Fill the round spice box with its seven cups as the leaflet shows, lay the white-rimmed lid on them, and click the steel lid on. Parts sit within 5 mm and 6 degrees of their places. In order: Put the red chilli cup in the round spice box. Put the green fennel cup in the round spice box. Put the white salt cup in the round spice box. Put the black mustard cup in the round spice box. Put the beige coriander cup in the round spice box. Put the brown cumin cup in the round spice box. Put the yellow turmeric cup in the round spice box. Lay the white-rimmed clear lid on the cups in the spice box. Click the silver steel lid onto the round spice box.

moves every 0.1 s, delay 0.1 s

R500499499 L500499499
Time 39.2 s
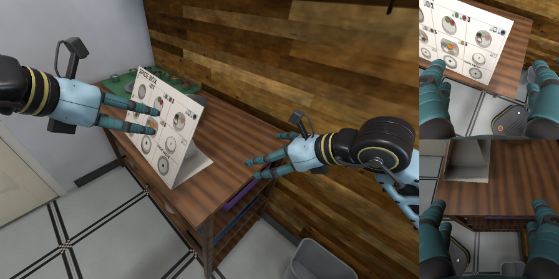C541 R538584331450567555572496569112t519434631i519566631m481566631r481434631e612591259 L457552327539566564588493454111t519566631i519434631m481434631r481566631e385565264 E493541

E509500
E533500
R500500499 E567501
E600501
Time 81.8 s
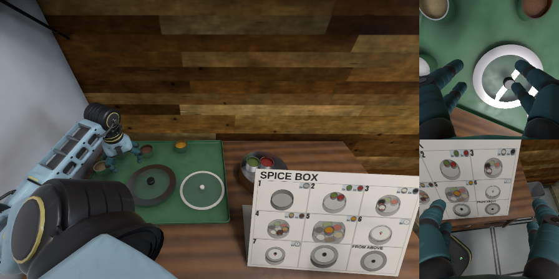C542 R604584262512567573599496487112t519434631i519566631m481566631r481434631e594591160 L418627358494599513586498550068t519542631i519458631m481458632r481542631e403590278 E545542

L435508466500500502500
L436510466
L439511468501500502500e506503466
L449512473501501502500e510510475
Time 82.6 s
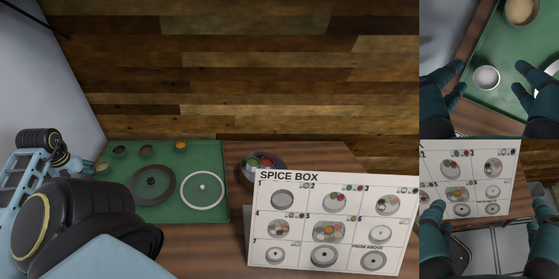C542 R604584262512567573599496487112t519434631i519566631m481566631r481434631e594591160 L387633343492598515587500549068t519542631i519458631m481458632r481542631e406593261 E545542

hold
L500500499
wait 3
L501500500
hold
hold
L501500500
hold
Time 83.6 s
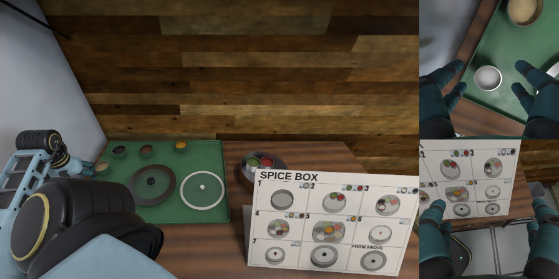C542 R604584262512567573599496487112t519434631i519566631m481566631r481434631e594591160 L387633343491598515587500549068t519542631i519458631m481458632r481542631e406593261 E545542

hold
L501509497
L501518495
L501525494
L501526495
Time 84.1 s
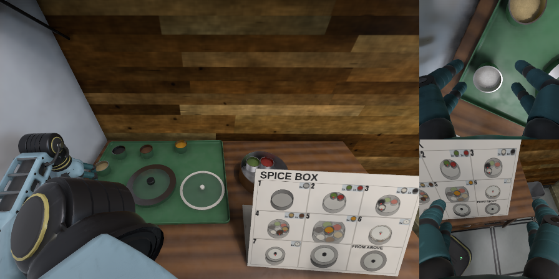C542 R604584262512567573599496487112t519434631i519566631m481566631r481434631e594591160 L387638342491599515587500549068t519542631i519458631m481458632r481542631e407594259 E545542

L501524497
L501521498
L500514499
hold
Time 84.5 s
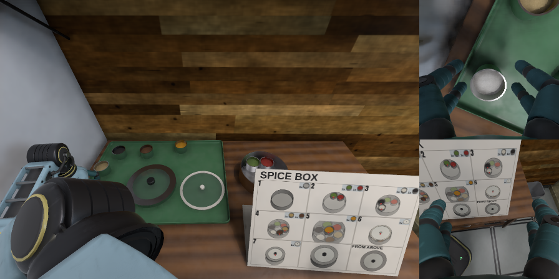C542 R604584262512567573599496487112t519434631i519566631m481566631r481434631e594591160 L388645341491599515587500549068t519542631i519458631m481458632r481542631e409596258 E545542

hold
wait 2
L500500500t500488500i500512500m500511500r500488500
hold
Lt500493500i500506500m500506500r500494500
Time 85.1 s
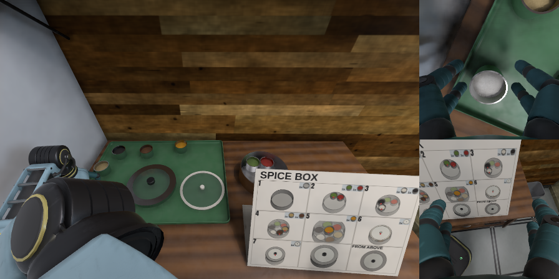C542 R604584262512567573599496487112t519434631i519566631m481566631r481434631e594591160 L387646341491598515587500549058t519537631i519462631m481462632r481538631e409596258 E545542

Lt500495499i500510498m500510498r500490498
Lt500488497i500522494m500524494r500476494
Lt500478493i500535487m500538487r500462487
Lt500482494i500527489m500536487r500464487
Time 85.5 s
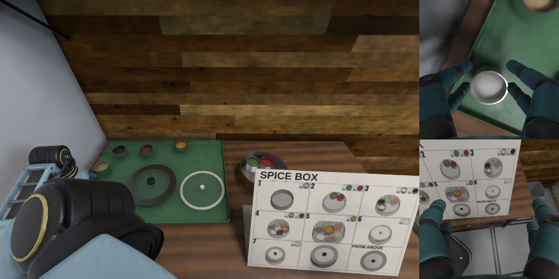C542 R604584262512567573599496487112t519434631i519566631m481566631r481434631e594591160 L387646341491598515587500549029t519525630i519479629m481466631r481534631e409596259 E545542

Lt500509503i500485504m500504500r500496500
L501492499t500519505i500472509m500502500r500499500
L501478500500501500500e497497500
L505461503500504500500r500497500e493493503
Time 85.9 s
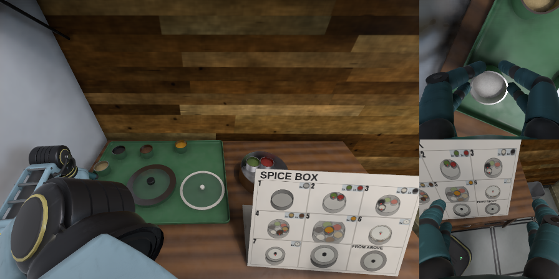C542 R604584262512567573599496487112t519434631i519566631m481566631r481434631e594591160 L388645341491598515587500549035t519528631i519476630m481465631r481535631e409595258 E545542

L514448507500509500500m500504499r500496500e490490509
L528447515500513500500
L542455522500515500500m500505500r500495500
L554469529500515500500m500505500
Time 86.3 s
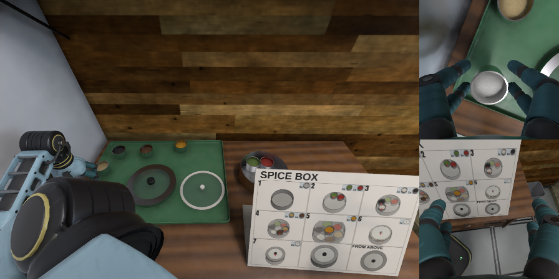C542 R604584262512567573599496487112t519434631i519566631m481566631r481434631e594591160 L393629344492598516591500541048t519532631i519468631m481465631r481535631e405592263 E545542

L561482532500515499500m500506500r500494500
L566492530500515499500m500506499r500494499
L569497526500516499500r500493499
L571498520500516499500m500506499e502501536
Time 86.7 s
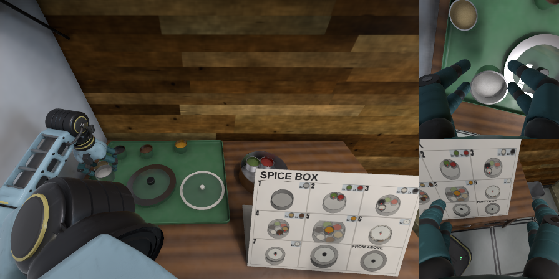C542 R604584262512567573599496487112t519434631i519566631m481566631r481434631e594591160 L412623354495598517597500525048t519532631i519468631m481465631r481535632e403591274 E545542

L573499515500515499500m500507499r500493499e504501537
L574499511500514499500r500493499e505500538
L574499507500513499500m500508499r500492499e506497539
L574499504500512499500e508495541
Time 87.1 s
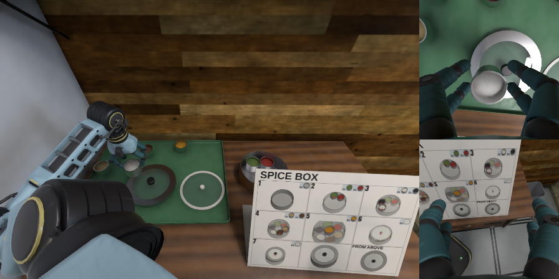C542 R604584262512567573599496487112t519434631i519566631m481566631r481434631e594591160 L436623360498598517600501508048t519532631i519468631m481465631r481535631e404590286 E545542

L574499502500511499500
L575499500500510499500m500509499r500491499
L575499499500510499500
L575499497500510499500
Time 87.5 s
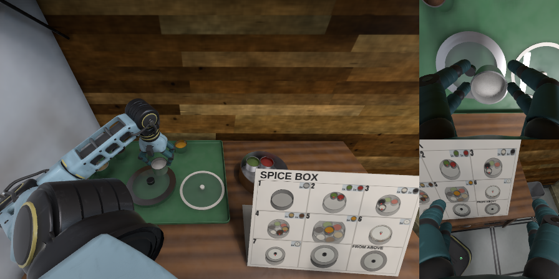C542 R604584262512567573599496487112t519434631i519566631m481566631r481434631e594591160 L460623361500598517600501496048t519532631i519468631m481465631r481534631e408587302 E545542

L575499496500511498500r500490498
L572499494500511498500m500510498e526461556
L565499494500510498500e532468549
L559499496500508499500e539495537
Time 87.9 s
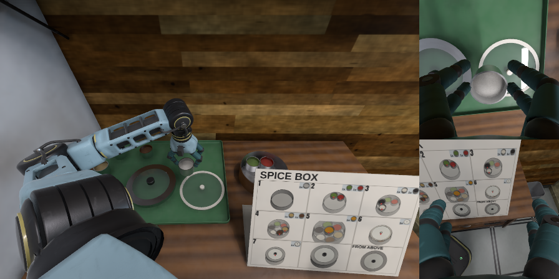C542 R604584262513567573599496487112t519434631i519566631m481566631r481434631e594591159 L485623360502598517599501484048t519532631i519467631m481465631r481534631e416575320 E545542

L561499497500508498500m500511499e551527525
L568499496500508498500r500489499
L575499495500509498500
L578499494501509499500m500512498r500489498
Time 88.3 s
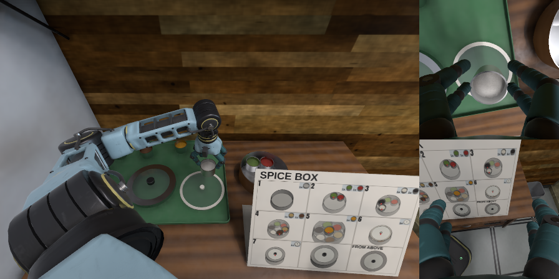C542 R604584262513567573599496487112t519434631i519566631m481566631r481434631e594591159 L505624359504599516597500476048t519532631i519467631m481466631r481534631e434585328 E545542

L578499494501510499500
L577500493501510499500r500488498e570506511
L575502493501512499500m500512498e566496509
L571504494501514499500
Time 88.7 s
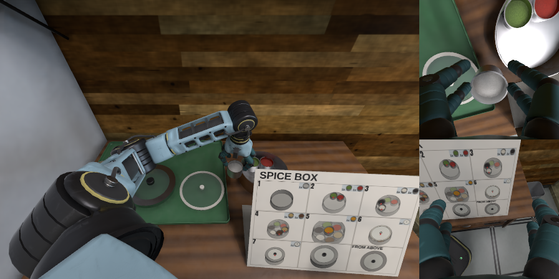C542 R603584262512567573599496487112t519434631i519566631m481566631r481434631e593591159 L530624357505599515594500466048t519532631i519467631m481466631r481534631e457590332 E545542

L555505495501515499500m500513498r500487498
L537506496501514499500
L519504497
hold
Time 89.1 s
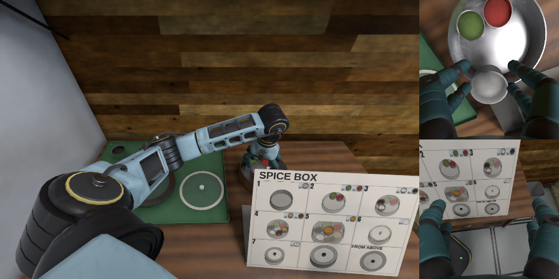C542 R603584262512567573599496487112t519434631i519566631m481566631r481434631e593591159 L547626356507599515588501452048t519532631i519467631m481466631r481534631e470588332 E545542

L502500499501502499500r500486498
Lm500514498
hold
Lr500485498
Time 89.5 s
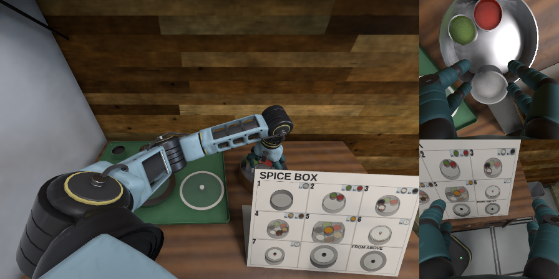C542 R603584262512567573599496487112t519434631i519566631m481566631r481434631e593591159 L548627356508598515586501449048t519532631i519467631m481466631r481534631e470588332 E545542

hold
L499501500m500515498
L498510500
L498521500
L498528499r500484497
